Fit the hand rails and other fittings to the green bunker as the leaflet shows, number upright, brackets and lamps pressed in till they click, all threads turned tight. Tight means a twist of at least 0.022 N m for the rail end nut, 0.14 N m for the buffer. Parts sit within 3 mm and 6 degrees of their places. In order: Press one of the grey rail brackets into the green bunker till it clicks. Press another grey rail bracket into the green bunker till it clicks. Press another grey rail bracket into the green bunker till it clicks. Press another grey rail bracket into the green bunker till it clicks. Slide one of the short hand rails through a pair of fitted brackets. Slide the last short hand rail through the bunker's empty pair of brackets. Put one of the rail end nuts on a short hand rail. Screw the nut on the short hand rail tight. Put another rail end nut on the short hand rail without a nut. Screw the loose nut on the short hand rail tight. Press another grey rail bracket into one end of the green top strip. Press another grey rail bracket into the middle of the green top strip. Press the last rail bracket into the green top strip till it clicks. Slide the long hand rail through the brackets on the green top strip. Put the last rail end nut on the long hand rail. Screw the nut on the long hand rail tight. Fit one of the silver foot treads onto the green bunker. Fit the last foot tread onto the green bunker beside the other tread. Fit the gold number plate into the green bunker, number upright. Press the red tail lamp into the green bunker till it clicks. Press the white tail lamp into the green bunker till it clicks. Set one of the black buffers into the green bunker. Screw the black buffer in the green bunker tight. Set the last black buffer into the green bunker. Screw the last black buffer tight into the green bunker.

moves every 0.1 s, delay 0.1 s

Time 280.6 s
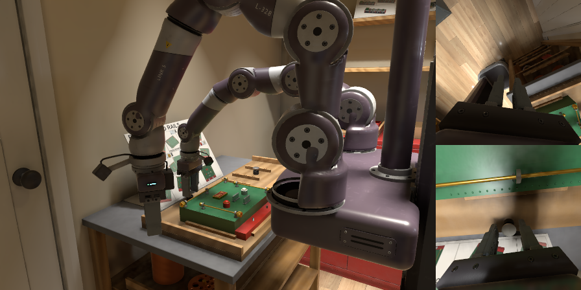C514 R474611519496600502453500412044e524512491 L467581396500600500472500596022e506467383

R501500500500500501460
R501499500500500500460
hold
hold
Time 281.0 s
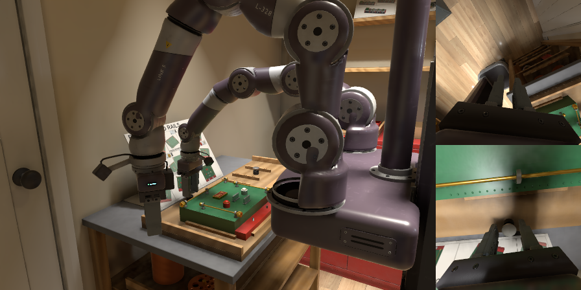C514 R474612519496600502453500412044e524512491 L467581396500600500472500596022e506467383

R501499500500500500471
R501498499
R502490497
R504480493
R510468483
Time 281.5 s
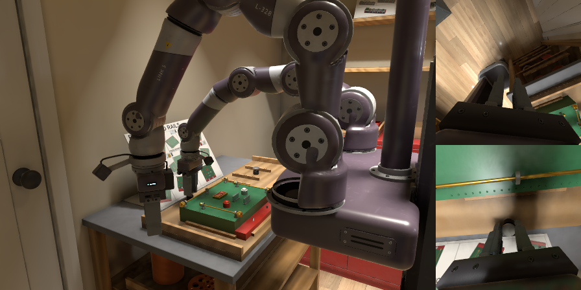C514 R474611519496600502453500412028e524510490 L467581396500600500472500596022e506467383

R515460473500499499500
R519461465499498498500
R521469460
R523480456499499499500
